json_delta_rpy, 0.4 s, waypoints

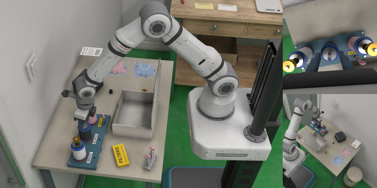R 624 73 118, 16 -4 -99, -24 -97 1, 50. Base. Camera 361 985 1182, 1 -72 -70, -100 -2 0

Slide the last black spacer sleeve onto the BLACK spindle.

{"arm": {"position": {"x": -51.7, "y": -37.1, "z": 13.9}, "rotation": {"roll": 1.0, "pitch": 3.7, "yaw": 2.9}, "grip": 0.31}}
